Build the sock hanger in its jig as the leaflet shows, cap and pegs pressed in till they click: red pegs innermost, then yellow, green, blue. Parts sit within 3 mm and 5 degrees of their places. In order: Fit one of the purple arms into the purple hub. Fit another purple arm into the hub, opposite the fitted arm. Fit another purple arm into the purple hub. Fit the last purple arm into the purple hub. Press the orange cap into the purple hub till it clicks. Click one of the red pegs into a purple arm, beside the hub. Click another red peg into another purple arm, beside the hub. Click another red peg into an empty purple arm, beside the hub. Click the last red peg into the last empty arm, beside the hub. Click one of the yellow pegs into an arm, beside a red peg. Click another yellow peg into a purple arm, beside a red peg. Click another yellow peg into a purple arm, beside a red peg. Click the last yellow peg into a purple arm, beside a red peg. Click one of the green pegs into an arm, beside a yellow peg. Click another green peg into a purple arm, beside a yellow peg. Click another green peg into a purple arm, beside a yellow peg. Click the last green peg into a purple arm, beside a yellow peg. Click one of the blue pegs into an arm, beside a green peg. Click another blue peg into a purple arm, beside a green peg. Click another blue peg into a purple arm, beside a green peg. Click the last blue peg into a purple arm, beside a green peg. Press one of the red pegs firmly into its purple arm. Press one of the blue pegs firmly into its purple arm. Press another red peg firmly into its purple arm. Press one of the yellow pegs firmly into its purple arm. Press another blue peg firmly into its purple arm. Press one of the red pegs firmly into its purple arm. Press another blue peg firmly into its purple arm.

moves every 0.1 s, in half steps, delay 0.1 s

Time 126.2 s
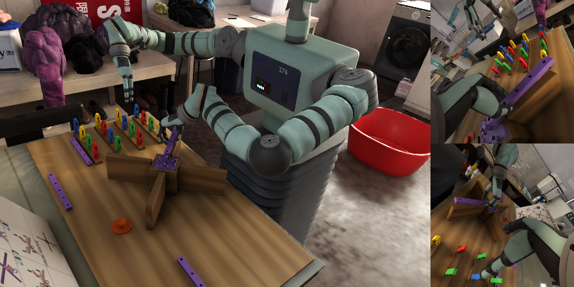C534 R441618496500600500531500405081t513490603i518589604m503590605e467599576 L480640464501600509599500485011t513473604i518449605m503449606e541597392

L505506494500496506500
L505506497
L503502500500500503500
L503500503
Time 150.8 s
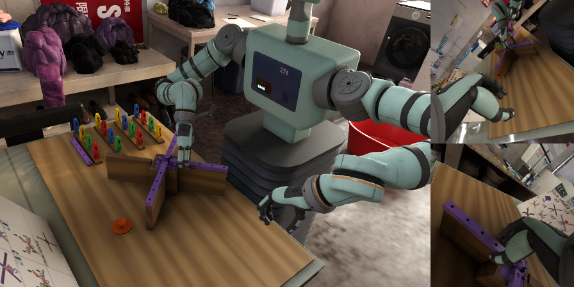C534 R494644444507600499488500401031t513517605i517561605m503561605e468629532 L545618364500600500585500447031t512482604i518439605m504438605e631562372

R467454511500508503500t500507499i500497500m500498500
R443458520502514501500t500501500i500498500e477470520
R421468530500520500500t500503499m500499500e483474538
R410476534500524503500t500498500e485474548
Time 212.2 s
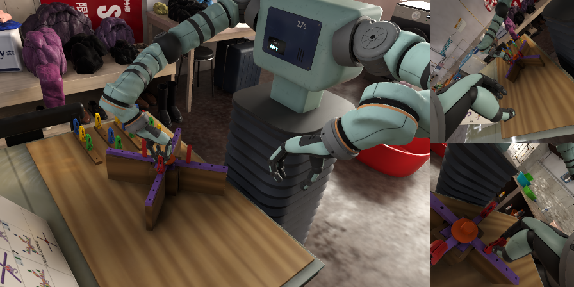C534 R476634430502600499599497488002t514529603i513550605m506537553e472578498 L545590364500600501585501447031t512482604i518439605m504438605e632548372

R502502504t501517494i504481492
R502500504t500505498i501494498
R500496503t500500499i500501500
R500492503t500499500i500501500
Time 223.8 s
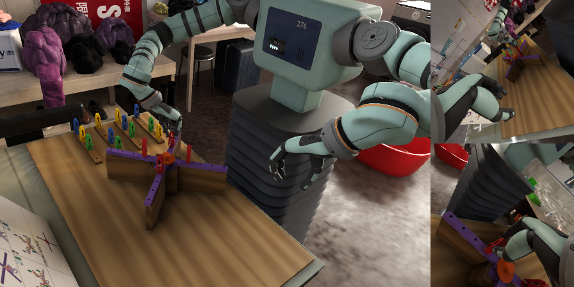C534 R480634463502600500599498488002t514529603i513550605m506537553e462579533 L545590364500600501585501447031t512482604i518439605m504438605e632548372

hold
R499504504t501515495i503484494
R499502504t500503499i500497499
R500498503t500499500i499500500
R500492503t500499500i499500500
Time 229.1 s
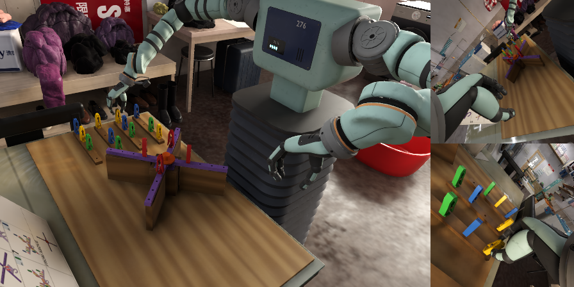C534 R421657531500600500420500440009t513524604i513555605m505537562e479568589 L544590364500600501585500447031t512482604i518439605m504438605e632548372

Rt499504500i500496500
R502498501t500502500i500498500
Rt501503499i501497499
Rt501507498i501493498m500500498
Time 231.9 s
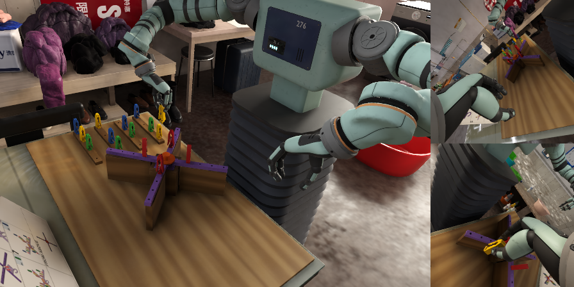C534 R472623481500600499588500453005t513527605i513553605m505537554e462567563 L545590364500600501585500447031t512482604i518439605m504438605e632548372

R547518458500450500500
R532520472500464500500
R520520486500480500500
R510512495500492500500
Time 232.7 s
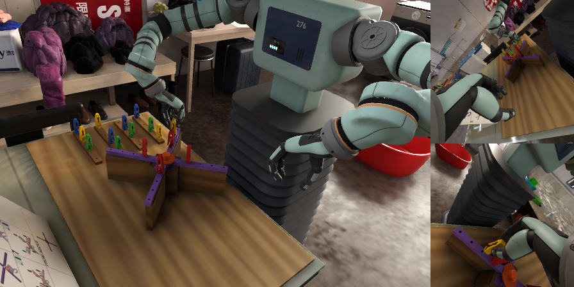C534 R481629472500600500599500487005t513527605i513553605m505537554e460575543 L545590364500600501585501447031t512482604i518439605m504438605e632548372

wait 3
R502498504
R500498506
hold
hold
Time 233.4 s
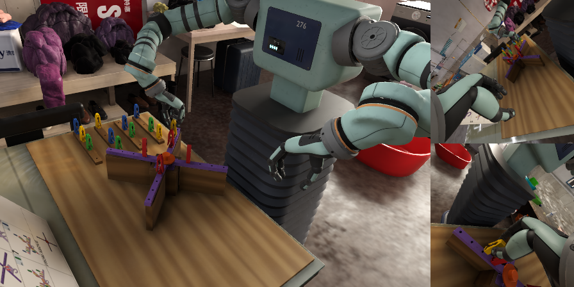C534 R481630472500600500599500487005t513527605i513553605m505537554e460575544 L545590364500600501585501447031t512482604i518439605m504438605e632548372

hold
R500502503499498502500
R500506503499496504500
R502506504
R503504503
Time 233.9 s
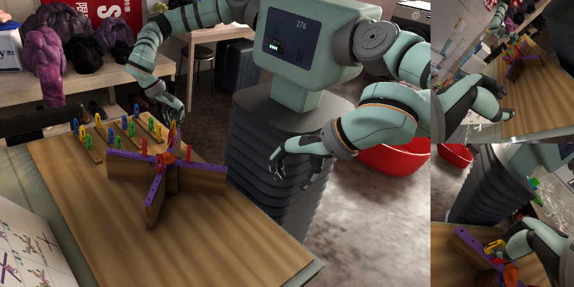C534 R481631472499600499599501488005t513527605i513553605m505537554e461575544 L545590364500600501585501447031t512482604i518439605m504438605e632548372

R502502501
R500502503
hold
hold
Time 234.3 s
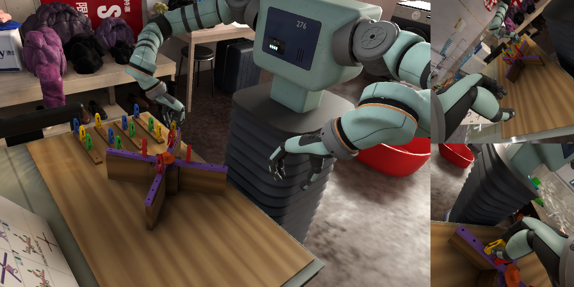C534 R481632472498600499599502488005t513527605i513553605m505537554e461576544 L545590364500600501585501447031t512482604i518439605m504438605e632548372

hold
R500492500503500500500
R500486500
R500488500503500500500
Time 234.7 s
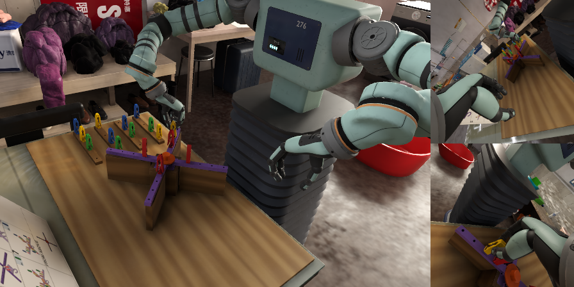C534 R481631472498600500599502488005t513527605i513553605m505537554e461575543 L545590364500600501585501447031t512482604i518439605m504438605e632548372

R502494501503500500500
R502496501503500500500
hold
hold
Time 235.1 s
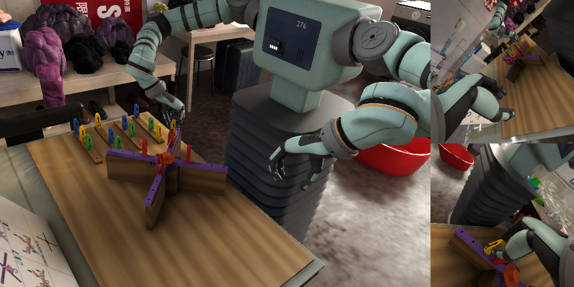C534 R481630472499600503599502488005t513527605i513553605m505537554e460574542 L545590364500600501585501447031t512482604i518439605m504438605e632548372

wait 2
R502500504497500500500
R502504504494500500500
R500504503
R500502503
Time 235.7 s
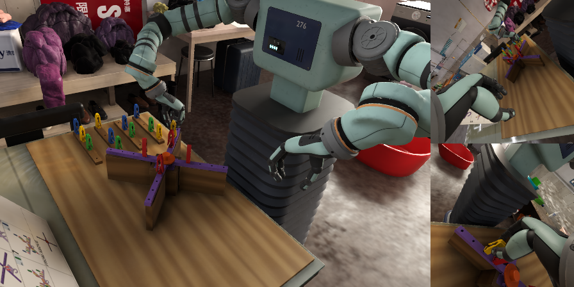C534 R481631472498600500599502488005t513527605i513553605m505537554e460575543 L545590364500600501585501447031t512482604i518439605m504438605e632548372

R500502503
R502502501
R502500501
R500500503
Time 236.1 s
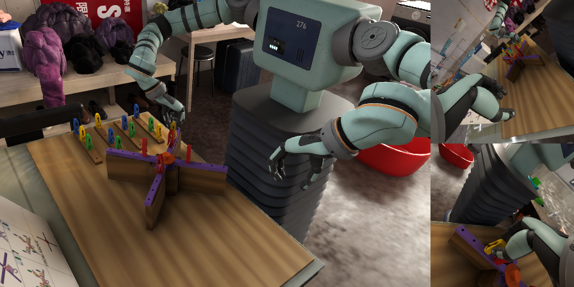C534 R481632472499600500599501488005t513527605i513552605m505537554e461576543 L545590364500600501585501447031t512482604i518439605m504438605e632548372

hold
hold
Rt500510497i501492498m500500501
R500502503t501518493i502484495
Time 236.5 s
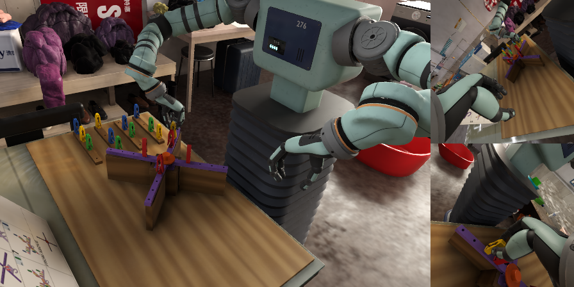C534 R481632472499600500599502488005t513527605i513552605m505537554e461576543 L545590364500600501585501447031t512482604i518439605m504438605e632548372

R500506503t503527488i505476489
R500508503t503526488i505474488m500501499
R500512503
R500514503
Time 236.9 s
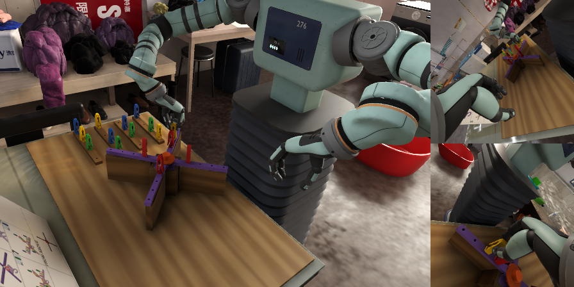C534 R481633472499600500599501488003t513529604i513552605m506538554e461576543 L545590364500600501585501447031t512482604i518439605m504438605e632548372

R500516503m500500499
hold
hold
hold
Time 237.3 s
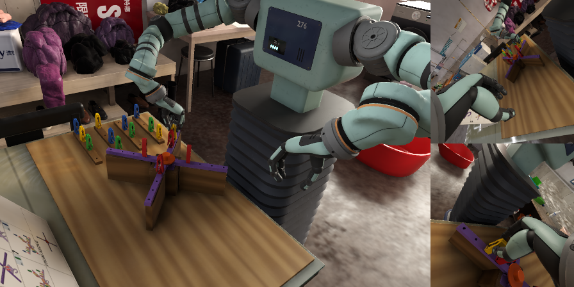C534 R481634472499600500599502488003t513529604i513552605m506538553e461577543 L545590364500600501585501447031t512482604i518439605m504438605e632548372

hold
R500504503t501513495i502486495
R500502503t500501500i500499500
R500498503t500499500i500501500
R500492503t500499500i500502500
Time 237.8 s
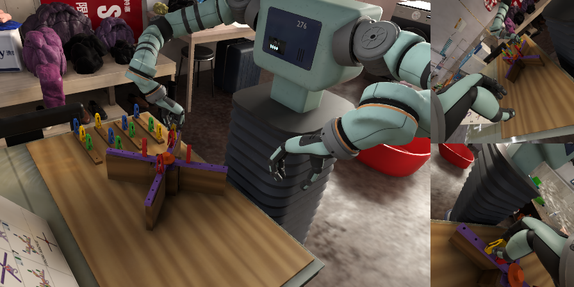C534 R481634472498600500599502488006t513528604i513554605m506538553e461577543 L545590364500600501585501447031t512482604i518439605m504438605e632548372

R500480503t500499500i500502500
R500466503500502500500t500498500i500502500
R492450509500510500500t500494500i500504500m500499504
R480440517500520500500i500503500m500500505
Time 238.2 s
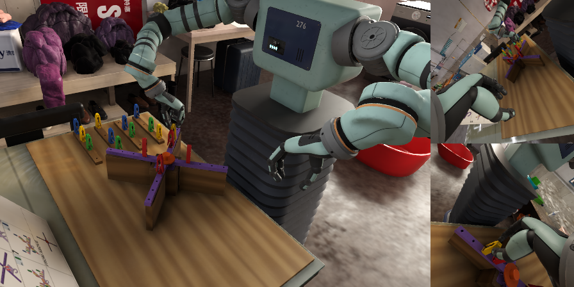C534 R480629472498600500599502486009t513526604i513556605m506538553e460575543 L545590364500600501585501447031t512482604i518439605m504438605e632548372

R458448530501536498500i500501500m500500505
R440462538501552498500m500500505
R437478543500558500500
R435488544498558499500m500499503
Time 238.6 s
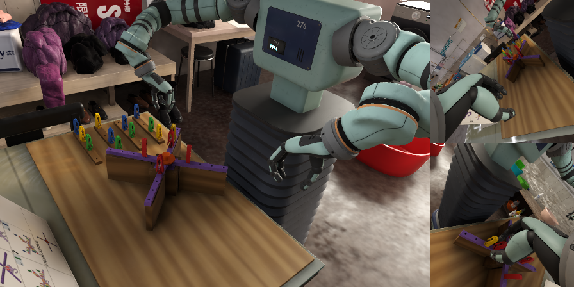C534 R470619479499600501590502456014t512521604i513558605m506537560e460566555 L545590364500600501585501447031t512482604i518439605m504438605e632548372

R435498544498558499500m500500502
R436504543500560500500
R436506540500560500500
R435510542499558502500e519476543
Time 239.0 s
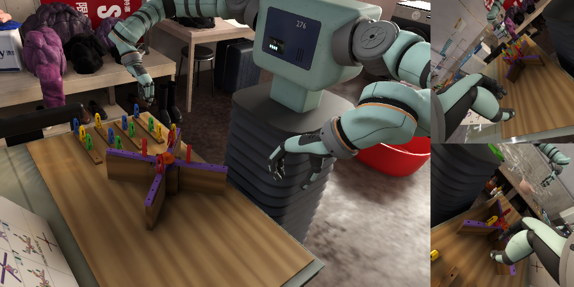C534 R455619488500600501561501420014t512521604i513558605m506537562e464561569 L545590364500600501585501447031t512482604i518439605m504438605e632548372

R436514543500558503500
R436516543500558500500
R436518543500558500500
R436522543500558503500
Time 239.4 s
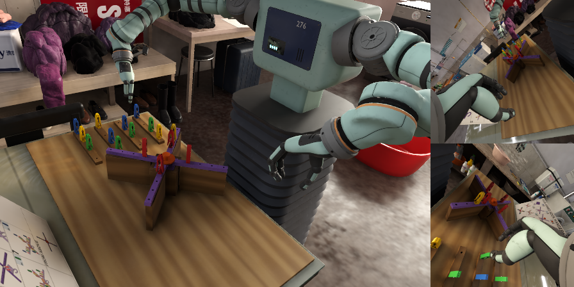C534 R440623497501600501519501402014t512521604i513558605m506537562e468557578 L545590364500600501585501447031t512482604i518439605m504438605e632548372

R438524541499558502500
R438528541499560502500
R438532541500560503500
R438534541500558503500
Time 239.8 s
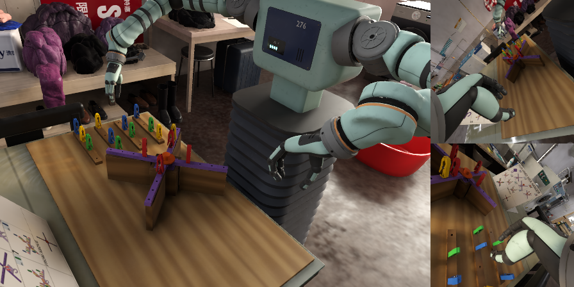C534 R426629507501600500474500404014t513521604i513558605m506537562e471555581 L545590364500600501585501447031t512482604i518439605m504438605e632548372

R436540540500558503500
R438546539500558500500
R443554538500554500500
R450558533500548503500
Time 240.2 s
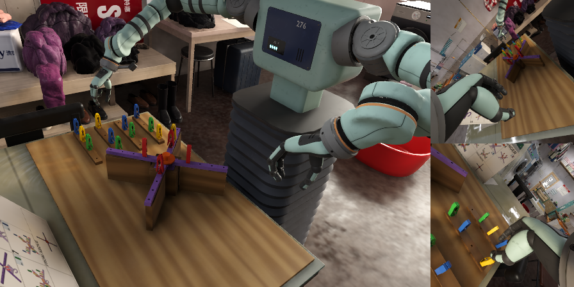C534 R411639516501600499435500424014t513521604i513558605m506537562e470558580 L545590364500600501585501447031t512482604i518439605m504438605e632548372

R469546521502530504500
R487532509503514503500
R496518502502506501500
R500508500
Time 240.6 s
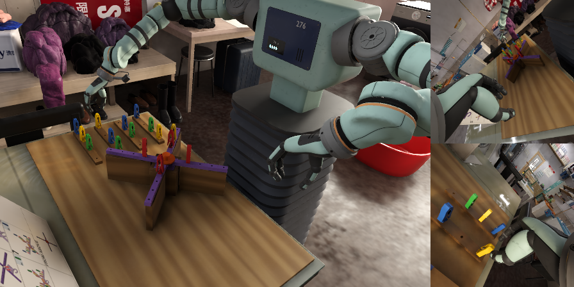C534 R405649519500600500421500439014t513521604i513558605m506537562e469565576 L544590364500600501585500447031t512482604i518439605m504438605e632548372

R502502501
hold
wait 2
R503498500
R503502500
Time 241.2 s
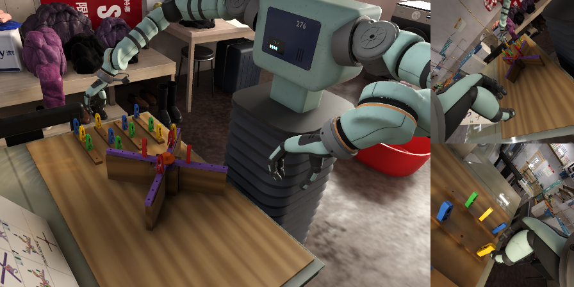C534 R405650519500600500421500439014t513521604i513558605m506537562e469567576 L545590364500600501585500447031t512482604i518439605m504438605e632548372

R503510500
R503518500
R503522500
R502522501t500504500i500496500
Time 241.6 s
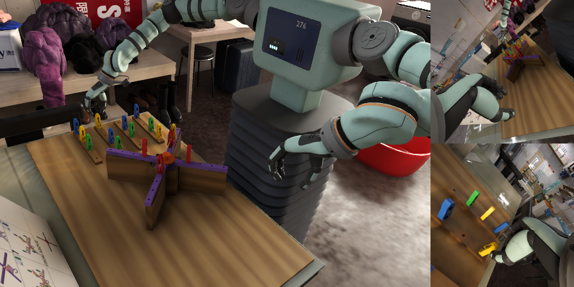C534 R405652519500600500421500439014t513521604i513558605m506537562e469569575 L545590364500600501585500447031t512482604i518439605m504438605e632548372

R502516501
R502508501i500495500
R502504501t500503500i500495500
Rt500503500i500495500
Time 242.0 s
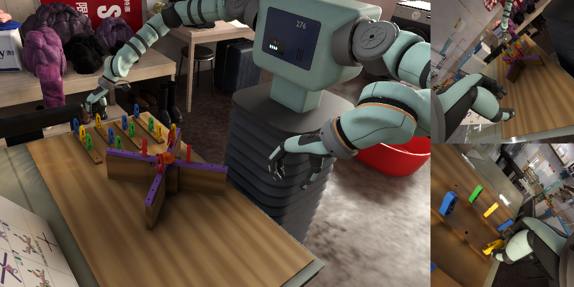C534 R405657519500600500421500439009t513524604i513554605m506537562e469572574 L544590364500600501585500447031t512482604i518439605m504438605e632548372

Rt500501500i500499500
Rt500502500i500496499
Rt500506498i501492497m500500498
Rt501510497i502490496m500500497
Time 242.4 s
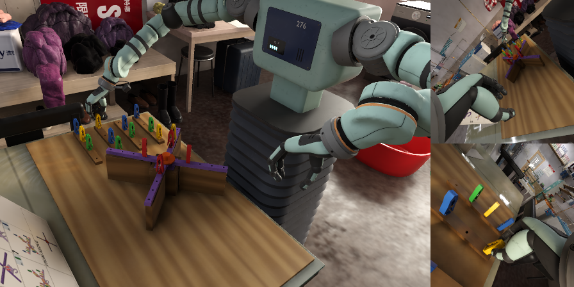C534 R405657519500600500421500439007t513525604i513552605m506537562e469572573 L545590364500600501585500447031t512482604i518439605m504438605e632548372

hold
Rt501511497i501491497m500500497
R501496498
Rm500500497
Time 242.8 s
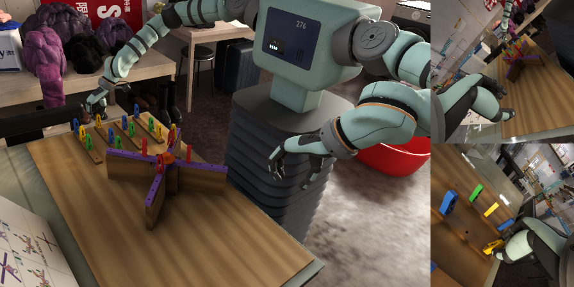C534 R405657519500600500421500439006t513526604i513551605m506537558e469572573 L544590364500600501585500447031t512482604i518439605m504438605e632548372

R503496500
hold
Rm500500498
hold
R502488501t501508498i501492498m500500498
